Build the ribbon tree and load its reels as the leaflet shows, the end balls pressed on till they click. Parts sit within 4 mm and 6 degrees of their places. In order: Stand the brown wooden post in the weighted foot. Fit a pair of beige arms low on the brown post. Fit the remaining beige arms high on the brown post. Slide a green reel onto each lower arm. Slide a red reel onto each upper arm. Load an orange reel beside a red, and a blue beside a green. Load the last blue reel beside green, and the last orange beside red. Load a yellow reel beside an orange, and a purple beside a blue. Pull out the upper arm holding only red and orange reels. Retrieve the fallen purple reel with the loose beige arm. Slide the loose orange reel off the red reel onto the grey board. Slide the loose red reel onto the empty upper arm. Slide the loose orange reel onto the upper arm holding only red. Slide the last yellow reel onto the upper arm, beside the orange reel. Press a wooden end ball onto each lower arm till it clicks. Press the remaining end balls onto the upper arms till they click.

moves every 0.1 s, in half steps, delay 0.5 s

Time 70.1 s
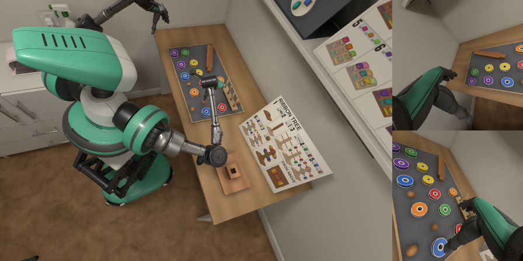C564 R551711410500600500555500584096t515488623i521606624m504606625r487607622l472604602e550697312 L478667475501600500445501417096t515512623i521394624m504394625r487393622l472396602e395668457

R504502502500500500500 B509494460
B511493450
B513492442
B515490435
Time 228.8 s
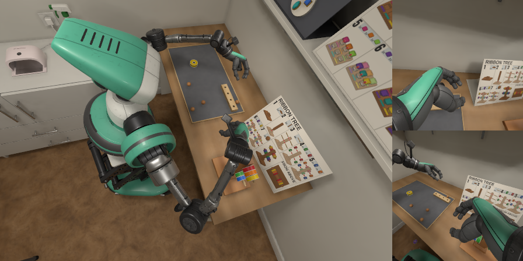C564 R557664325469584545586504551030t515524625i524569626m506569625r490540566l479539559e528692251 L588678409528569433411491454028t515475624i524432625m506432625r490460566l478461560e475677460

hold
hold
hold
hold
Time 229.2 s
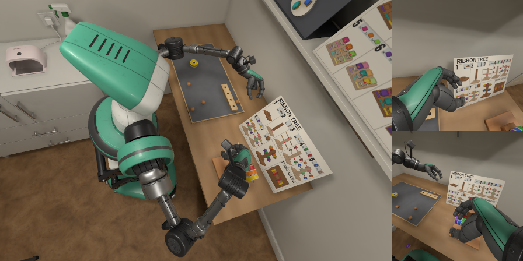C564 R557664304476584549593504538030t515524625i524569626m506569625r490540566l479539559e517692234 L601678382517569429406491468028t515475624i524432625m506432625r490460566l478461560e499677449

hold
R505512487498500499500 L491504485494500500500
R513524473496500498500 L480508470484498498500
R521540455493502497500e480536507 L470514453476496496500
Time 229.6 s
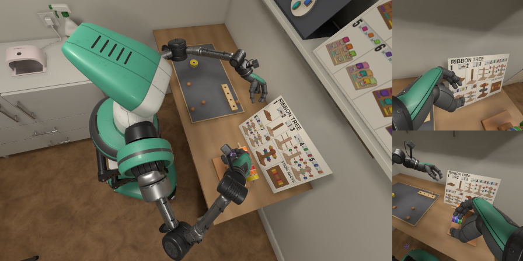C564 R557664302477584550593504536030t515524625i524569626m506569625r490540566l479539559e514692231 L603678380516568429405491470028t515475624i524432625m506432625r490460566l478461560e503677446

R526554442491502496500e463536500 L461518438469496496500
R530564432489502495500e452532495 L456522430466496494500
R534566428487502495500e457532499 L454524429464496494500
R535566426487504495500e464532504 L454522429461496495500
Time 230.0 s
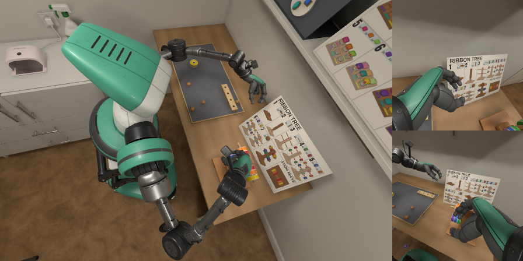C564 R558666300477584549593504536030t515524625i524569626m506569625r490540566l479539559e514693231 L601679377516566427405490470028t515475624i524432625m506432625r490460566l478461560e502678446

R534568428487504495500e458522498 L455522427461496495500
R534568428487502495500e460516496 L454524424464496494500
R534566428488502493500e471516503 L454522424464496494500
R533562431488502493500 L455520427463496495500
